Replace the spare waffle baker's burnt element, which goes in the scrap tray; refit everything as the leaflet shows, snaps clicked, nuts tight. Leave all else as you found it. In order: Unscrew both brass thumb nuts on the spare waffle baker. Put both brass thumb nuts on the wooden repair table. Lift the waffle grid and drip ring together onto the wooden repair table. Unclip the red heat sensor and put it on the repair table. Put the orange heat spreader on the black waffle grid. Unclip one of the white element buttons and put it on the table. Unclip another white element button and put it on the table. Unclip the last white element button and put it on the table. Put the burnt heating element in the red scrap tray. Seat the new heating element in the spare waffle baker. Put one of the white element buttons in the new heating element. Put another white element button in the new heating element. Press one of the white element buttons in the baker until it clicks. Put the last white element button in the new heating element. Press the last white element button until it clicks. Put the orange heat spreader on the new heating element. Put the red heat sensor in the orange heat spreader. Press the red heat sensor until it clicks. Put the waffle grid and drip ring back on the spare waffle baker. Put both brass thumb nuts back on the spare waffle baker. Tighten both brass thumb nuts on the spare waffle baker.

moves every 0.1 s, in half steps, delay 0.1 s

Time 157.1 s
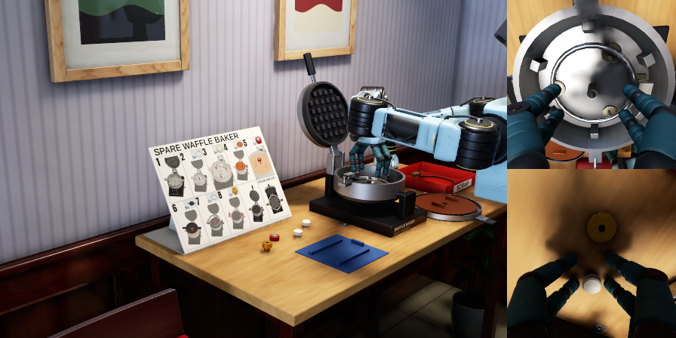C516 R614663744500600500598500478032t518476631i519524631m481524631r481476631e686590722 L589631691500600499433501575080t519548631i519452632m481453631r481547632e571574617

L503552497507500504500e496514496
L501544496
L500530497
hold
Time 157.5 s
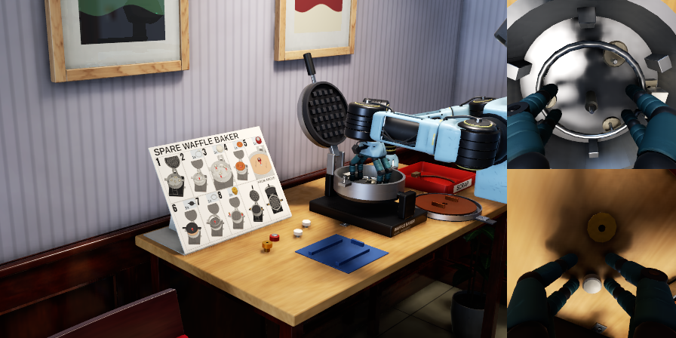C516 R614663744500600500598500478032t518476631i519524631m481524631r481476631e686590722 L590639691497600503433496574082t519549631i519451632m481452631r481549632e570576616

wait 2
Lm500499500
hold
Lt500507499i500493499m500491499r500508499
Lt500509499i500489499m500488499r500509499
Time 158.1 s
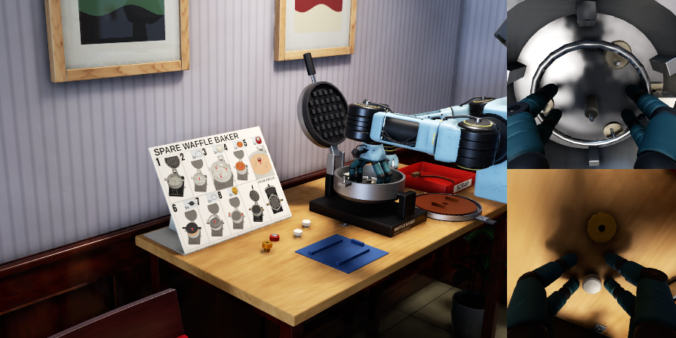C516 R614663744500600500598500478032t518476631i519524631m481524631r481476631e685590722 L589641691497600503433496574084t519550631i519450631m481451631r481550632e570577616

Lt500507500i500491500m500486499
Lt500504500i500496500m500485498
Li500496499m500485497r500504500
Lt500503500i500495499m500484497r500504500
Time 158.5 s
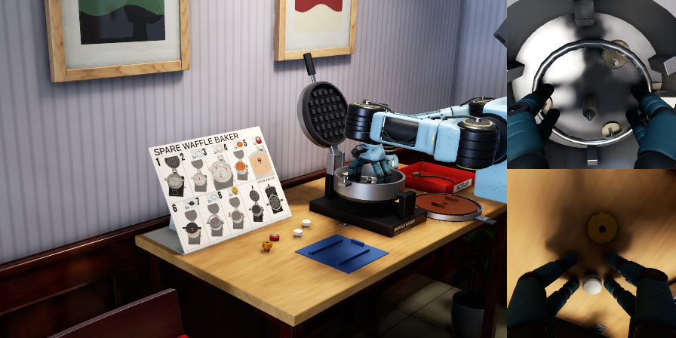C516 R613663744500600500598500478032t518476631i519524631m481524631r481476631e686590722 L589640692497600503433496574094t519556631i519446632m481449633r481555631e570577616

Li500494499m500483496r500505500
Lm500482495r500505499
Lt500503499i500493498m500480494
L501492493t500504499i500492498m500479494r500506499
L501484493i500492497m500478493r500507498
L504472493496498496500i500491497m500478492
L503464492492496491500t500505498m500478492r500508497
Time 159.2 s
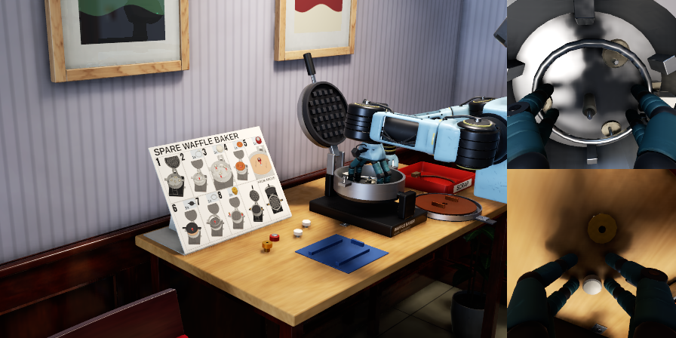C516 R614663744500600500598500478032t518476631i519524631m481524631r481476631e686590722 L590639692497600503432496574095t518556632i519445632m481446633r481555632e570576616

L500466494489494489500i500491497m500479492
L501476499489494489500m500479492r500512497
L500486500t501509497i500492498m500480492r500513496
Lt501510497r500515496
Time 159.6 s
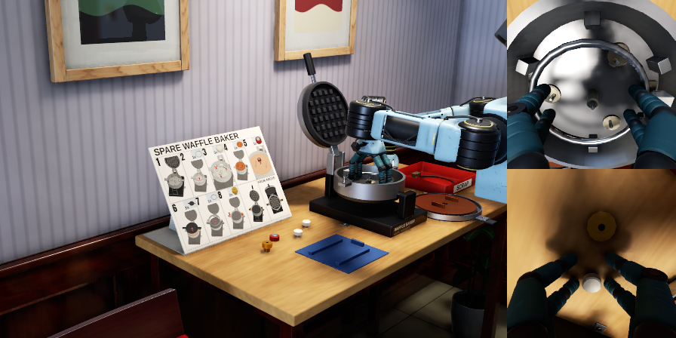C516 R613663744500600500598500478032t518476631i519524631m481524631r481476631e685590722 L590635691503600498430504572095t518553632i519442631m481443632r481552632e572575618

Lt501511497r500516495
Lt501512497m500480491r500517495
Lt501513497m500479491r500518495
Lt501513496r500518494
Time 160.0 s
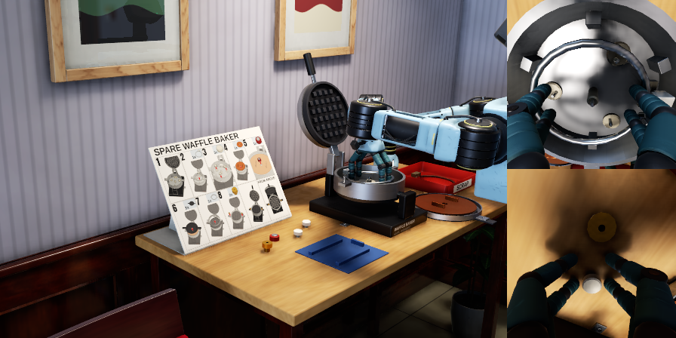C516 R614663744500600500598500478032t518476631i519524631m481524631r481476631e686590722 L590634691504600497430505571095t518554632i519443631m481444631r481553632e572575618

Lt501513496r500518494
Lt501514496m500477491r500519494
Li500490497m500476491r500519494
L500504500500500500500t501514496i500489497m500475491r500520494
L499510501497500500500t501514495m500474490r500520493
L497518503t501514495i500488496r500520493
